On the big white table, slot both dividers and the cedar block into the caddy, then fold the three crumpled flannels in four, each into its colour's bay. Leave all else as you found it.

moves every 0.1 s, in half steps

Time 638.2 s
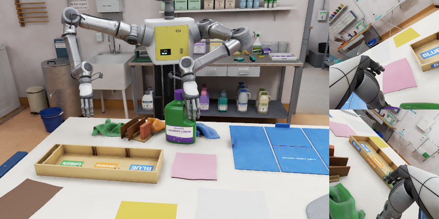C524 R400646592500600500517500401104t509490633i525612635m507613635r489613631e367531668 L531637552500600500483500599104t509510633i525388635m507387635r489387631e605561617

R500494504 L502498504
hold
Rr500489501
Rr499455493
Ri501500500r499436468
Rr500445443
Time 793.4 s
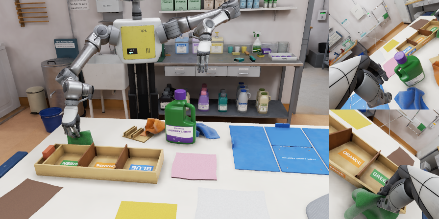C524 R391661548503598519485519403003t516533636i525551635m506554637r489552631e355615643 L552597607500600499519501598030t515472634i525426635m507426635r489426631e608529703

R490530435480500502500t503528490
R488530437480500502500t503528490
R490528439480500504500t503528490
R491526441478500503500t503528490
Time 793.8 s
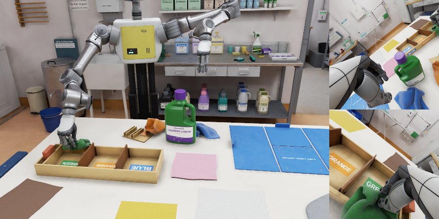C524 R389668532501600506485506401003t516534635i525552635m506555638r489552631e362616639 L552597607500600499519501598030t515472634i525426635m507426635r489426631e608529703

R492528446474500504500t503528490
R491526449470500505500t503527490
R490522453470500505500t503527490
R492518457468500505500t503527491
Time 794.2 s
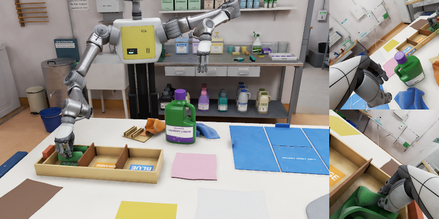C524 R387674522498600490485490402003t516535635i526552635m506556638r489552631e368618638 L552597607500600500519500598030t515472634i525426635m507426635r489426631e608529704

R493516461468502503500t503527491
R494516464470500503500t503527491
R493512469470500505500t503527491
R495508477476500503500t503527490
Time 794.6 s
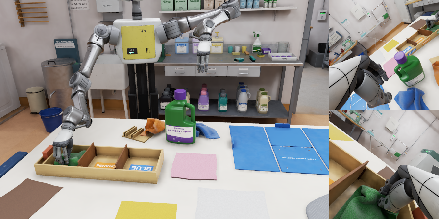C524 R385677513495595469486469406003t516535635i526553635m506556638r489552631e375621637 L552597607500600499519501598030t515472634i525426635m507426635r489426631e608529704

R499506486482500502500t503527490
R498502490488500501500t503527490
Rt503526490
Rt503526491
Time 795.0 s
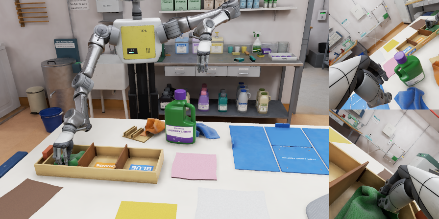C524 R385678511494593463486463408003t516535635i526553635m506556638r489552631e379622637 L552597607500600499519501598030t515472634i525426635m507426635r489426631e608529703

Rt503527491
Rt503527491
Rt503523493i497490496m500492495r500502501
Rt501511497i499505501m500503498r499509501
R497498503t499498499i500515501m500510497r500517501
Rt499494499i500518501m499513499r500519500
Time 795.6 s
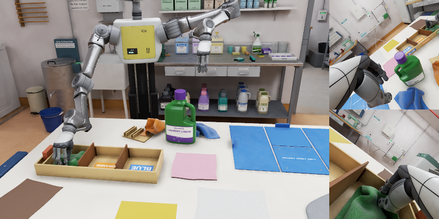C524 R385678511494593463486463408008t516536635i526559637m507561637r488560632e379622637 L552597607500600499519501598030t515472634i525426635m507426635r489426631e608529703

Rt499492499i499518498m500514498
Rt499491500i499511498m500510499
Rt499492500i499503499
Rt499492501m500507501
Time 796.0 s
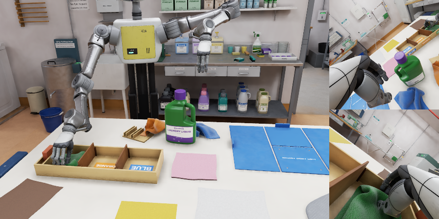C524 R385678511494593463486463408024t516531633i525575635m506569634r489573632e379623638 L552597607500600500519500598030t515472634i525426635m507426635r489426631e608529703

Rt499493501m500506502
R498496502t500501500i500501500m500502501r500497500
R498494502t500509499i500498499m500500501r500496500
R499494504t501514497i500495498m500498499
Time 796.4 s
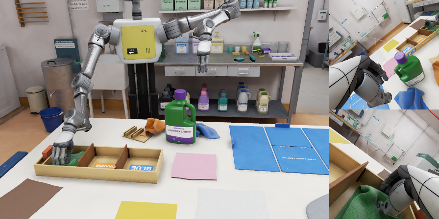C524 R385678511494593463486462408025t515531633i525573635m506572635r489571632e378623638 L552597607500600499519500598030t515472634i525426635m507426635r489426631e608529703

R499492504t501514497i499494498m500497499
R499492504t500508498i500496499
R499492504t499500501i500500501r500499500
R499492506t498496502i500502502m500499501r500498500
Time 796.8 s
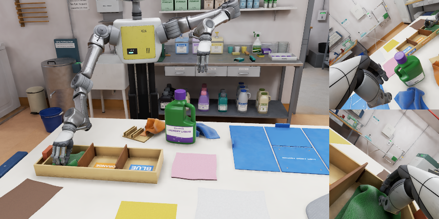C524 R385677511494593463486462408010t517542631i524568633m506570634r489569632e377623638 L552597607500600500519500598030t515472634i525426635m507426635r489426631e608529703

R499486506t498495502
R497478505t499496501r500497500e485490497
R498464502502500500500m500499500
R496450501506500499500t499493501i501501500m500502500r500505500
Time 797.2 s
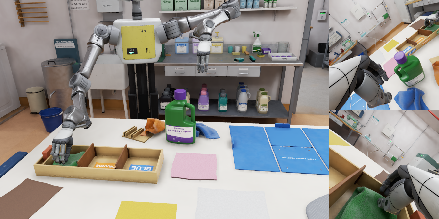C524 R385672511494593463486463408017t516537633i524570635m506569635r489566632e373622639 L552597607500600500519500598030t515472634i525426635m507426635r489426631e608529704

R500438500514500497500t499492501i501502500m500504500r500507500
R498432500522500497500
R501428504528500496500
R501430512532500495500
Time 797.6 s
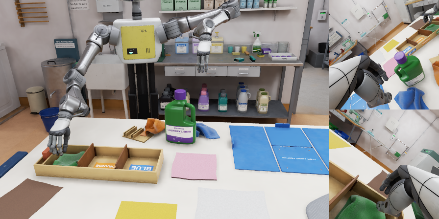C524 R385660512496597476485475404027t515529634i525572635m506572635r489573632e368613634 L552597607500600499519500598030t515472634i525426635m507426635r489426631e608529704

R502440516528500496500
R502456516520500498500
R499474513512500499500
R499488506506500499500
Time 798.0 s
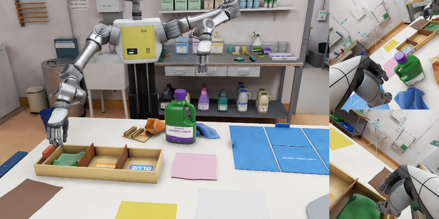C524 R386651515498600490485490402027t515529634i525572635m506573635r489573632e366606630 L552597607500600500519500598030t515472634i525426635m507426635r489426631e608529704

hold
hold
R499498506 L498500502t500501500m500499500r500499500
R498490517500496500500 L499506504500504500500t499504500i500496500m500496500r500496500
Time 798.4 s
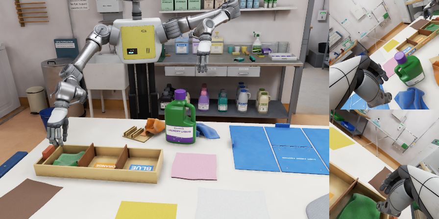C524 R386650515499600491485491402027t515529634i525572635m506573635r489573632e366606630 L552597607500600499519500598030t515472634i525426635m507426635r489426631e608529704

R496480530500494500500 L497514507500510500500t499507500i500492501m500492500r500492500
R495464550502492500500e450498523 L496528509498518500500t499507500
R495454571504488499500 L496542511498526500500i500496500
R492444584504486499500 L498550511498532502500
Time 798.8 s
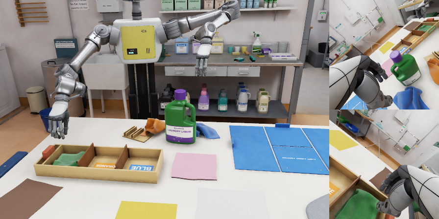C524 R386646522499600492489492401027t515529634i525572635m506573635r489573632e356607636 L551602607500600499528501596044t514479634i525419636m507419635r489418631e608531704

R493440590504484499500 L498554511498534502500
R494438592504484499500 L498556511498534500500
R494438592504482501500 L498556511498534500500
R494438592506482501500 L498556511498534500500
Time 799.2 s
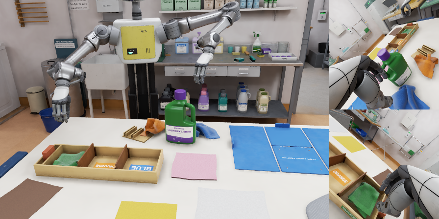C524 R384632542499600493502493400027t515529634i525572635m506573635r489573632e341605646 L551615609499600498553502585046t514480634i525419635m507418635r489418631e609533702

R496438591506482499500 L496556511500534502500
R496438591506484499500 L496556511500534500500
R494438592506484499500e445460539 L498556511498534500500e493504459
R492436592506484499500 L498556511498534500500
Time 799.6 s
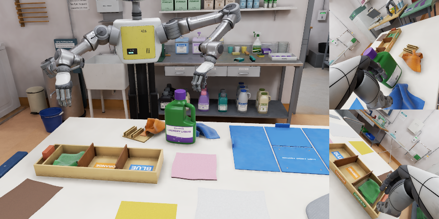C524 R384620561500600495514495401027t515529634i525572635m506573635r489573632e329599655 L550627611497600498572503570046t514480634i525419635m507418635r489418631e608535696

R494436592506484499500 L498554511498534500500
R494438594506484501500 L499556513498534500500
R496438591504484501500 L498554511498534500500
R495438587504484499500 L498552511500534500500
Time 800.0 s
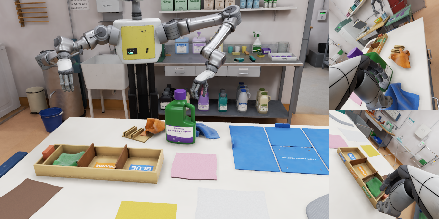C524 R383607579500600497525498403027t515529634i525572635m506573635r489573632e319590665 L550639613496600498586505550046t514480634i525419635m507418635r489418631e607539689

R495446579506486499500 L498546511500530500500
R495458561504488499500 L498536509498522500500
R497472542504492499500 L497524507498516500500
R499484521
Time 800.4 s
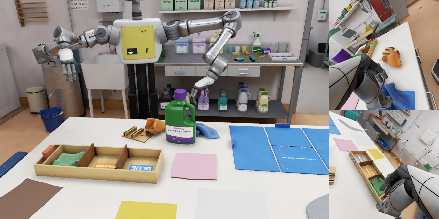C524 R382598592500600499533499406027t515529634i525572635m506573635r489573632e313582672 L550647615495600498594505535046t514480634i525419635m507418635r489418631e607545684

hold
hold
hold
R499498504
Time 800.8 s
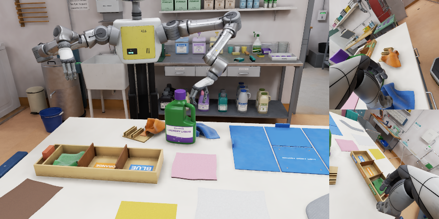C524 R382598593500600500533500406027t515529634i525572635m506573635r489573632e313581672 L550647614495600498594505534046t514480634i525419635m507418635r489418631e607546684

hold
L503500503
L505500503
hold
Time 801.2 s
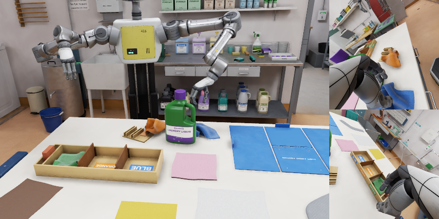C524 R382598593500600500533500406027t515529634i525572635m506573635r489573632e313581672 L550647615495600498594505534046t514480634i525419635m507418635r489418631e607546684

L500498502
hold
hold
B498497495
B492488481
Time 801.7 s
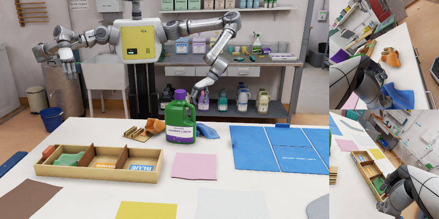C524 R382598593500600500533500405027t515529634i525572635m506573635r489573632e312581673 L550648614495600498594505533046t514480634i525419635m507418635r489418631e607546684

B483476463
B475467448
B472464442
B475466446
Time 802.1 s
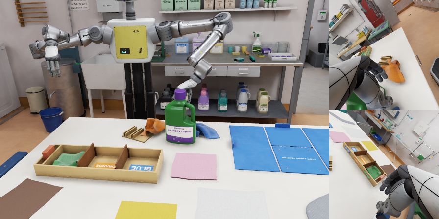C524 R351598613500600500520500402027t515529634i525572635m506573635r489573632e293581702 L520647611495600498598505521046t514480634i525419635m507418635r489418631e587545673

B482474460
B491487479
hold
hold
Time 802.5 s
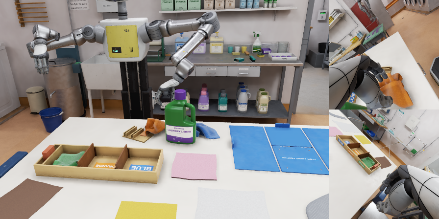C524 R334598626501600500512500401027t515529634i525572635m506573635r489573632e284582717 L503647612495600499599505513046t514480634i525419635m507418635r489418631e574546668

hold
hold
hold
hold
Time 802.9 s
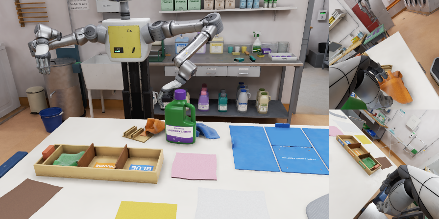C524 R336598625500600500512500401027t515529634i525572635m506573635r489573632e284581718 L505647611495600499599505513046t514480634i525419635m507418635r489418631e575546668

hold
hold
hold
hold
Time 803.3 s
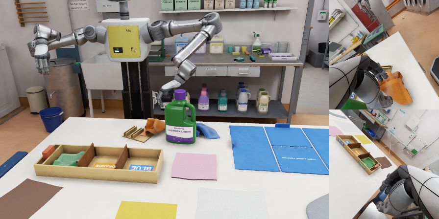C524 R335598625500600500512500401027t515529634i525572635m506573635r489573632e284581717 L505648611495600499599505513046t514480634i525419635m507418635r489418631e575546668

L500518504
L498542505
L499572503
L500588500
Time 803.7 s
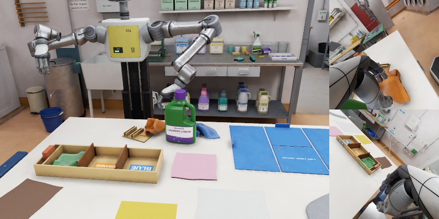C524 R335598626500600500512500401027t515529634i525572635m506573635r489573632e284581718 L504656611495600499599505513046t514480634i525419635m507418635r489418631e574551665

L500582500e484552470
L501558502500500500500e485536476
L501528502
L500510504
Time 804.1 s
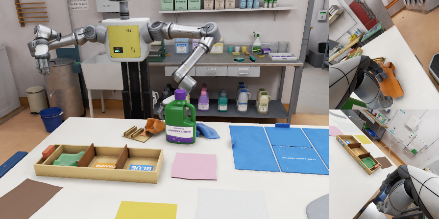C524 R336598625500600500513500401027t515529634i525572635m506573635r489573632e284582718 L505669611495600500599505513046t514480634i525419635m507418635r489418631e571559661

hold
hold
hold
hold
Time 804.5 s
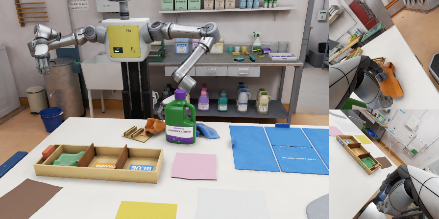C524 R335598625500600500512500401027t515529634i525572635m506573635r489573632e284581718 L505669611495600499599505513046t514480634i525419635m507418635r489418631e571559661

L498498501
hold
hold
L499498503
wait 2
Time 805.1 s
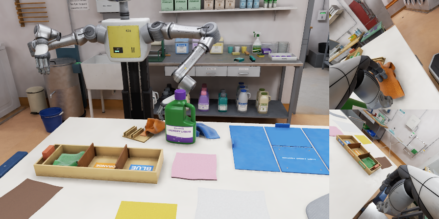C524 R335598625500600500512500401027t515529634i525572635m506573635r489573632e284581718 L504669611495600499599505513046t514480634i525419635m507418635r489418631e571559660

E507501
E528503
E560505
E595508
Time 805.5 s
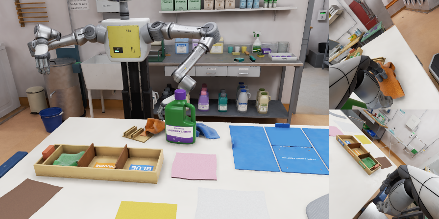C524 R335598625500600500512500401027t515529634i525572635m506573635r489573632e284581718 L504669611495600499599505513046t514480634i525419635m507418635r489418631e571559660

E624510
E642511
E647512
E638511
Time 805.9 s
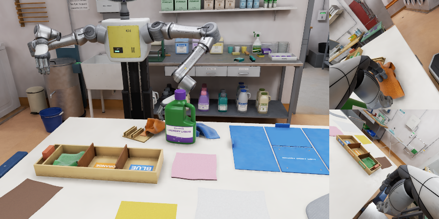C524 R335598625500600500512500401027t515529634i525572635m506573635r489573632e284581718 L504669611495600499599505513046t514480634i525419635m507418635r489418631e571559660

E617510
E584507
hold
hold
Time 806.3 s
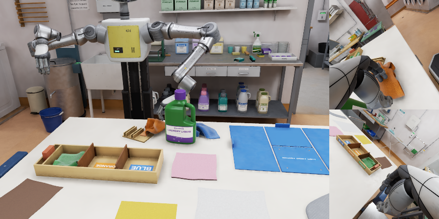C524 R335598625500600500512500401027t515529634i525572635m506573635r489573632e284581718 L504669611495600499599505513046t514480634i525419635m507418635r489418631e571559660

hold
hold
hold
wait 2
L500506503
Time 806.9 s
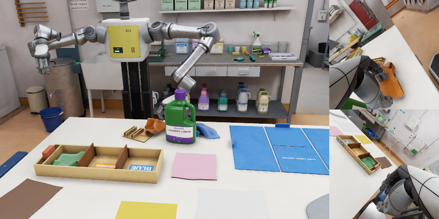C524 R335598625500600500512500401027t515529634i525572635m506573635r489573632e284581718 L504669611495600499599505513046t514480634i525419635m507418635r489418631e571559660

L500514503
L499526502
L500536500
L502542501
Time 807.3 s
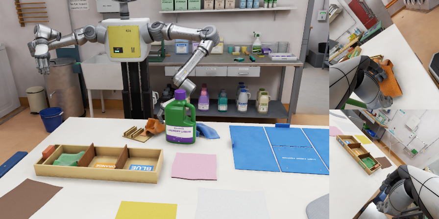C524 R335598625500600500512500401027t515529634i525572635m506573635r489573632e284581718 L504675611495600500599505513046t514480634i525419635m507418635r489418631e570563659

L500544503
L500538503
L500530503
L502522504
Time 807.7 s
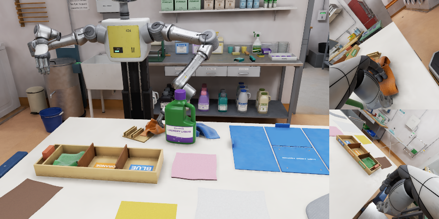C524 R335598626500600500512500401027t515529634i525572635m506573635r489573632e284581718 L504681611494600499599506513045t514480634i525420635m507418634r489418631e569569659

L503520502t501497500i500500501m500500501r500502500
Lt501493500i500504501m500503502r500505500
L506518502
Lt501495500i500505500r500505500
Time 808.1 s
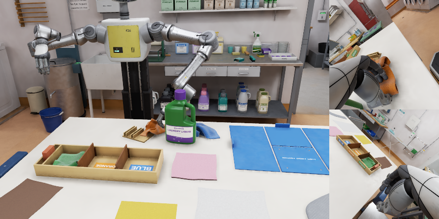C524 R335598626501600500512500401027t515529634i525572635m506573635r489573632e284581717 L503681611493600498599507513037t515474634i525422636m507421634r489422631e569570659

Lt501496500i500506500m500497501r500505500
L508518503t501496500i500506500r500505500
Lt501496500i500501500r500505500
Lt501496500r500505500
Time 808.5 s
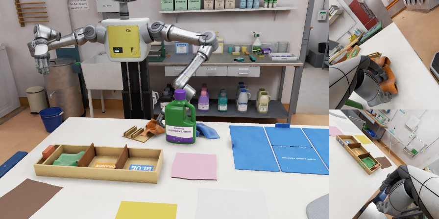C524 R335598626501600500512500401027t515529634i525572635m506573635r489573632e284582717 L503682611493600498599507513033t515470634i525423636m507421633r489427631e569570659

Lt501496500r500505500
Lr500505500
Lt501496500r500505500
Lr500505500
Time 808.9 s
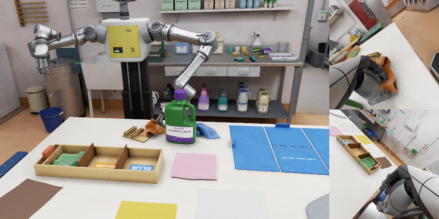C524 R335598626501600500512500401027t515529634i525572635m506573635r489573632e284582717 L503682611493600498599507513029t516466634i525422636m507420633r489433631e569570659

Lt501497500r500505500
Lt501497500r500505500
Lt501497500r500505500
Lt501497500r500505500
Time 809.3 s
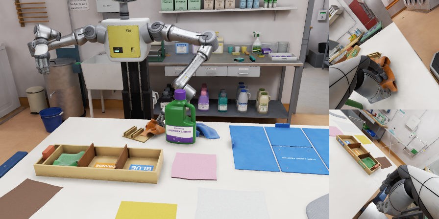C524 R335598626501600500512500401027t515529634i525572635m506573635r489573632e284581717 L503682611493600498599507513025t516462634i525422636m507420633r489440632e569570659

Lt501497500r500505500
Lt501497500r500506500
Lt501497500r500506500
Lt501497500r500506499
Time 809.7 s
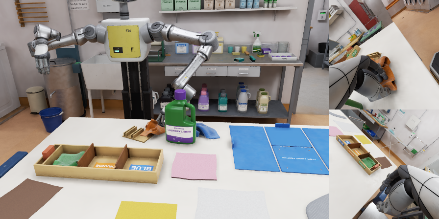C524 R335598626501600500512500401027t515529634i525572635m506573635r489573632e284581717 L503682611493600498599507513023t517460634i525422636m507420633r489445632e569570659

Lt501496500
hold
Lt501496500
Lt501496500
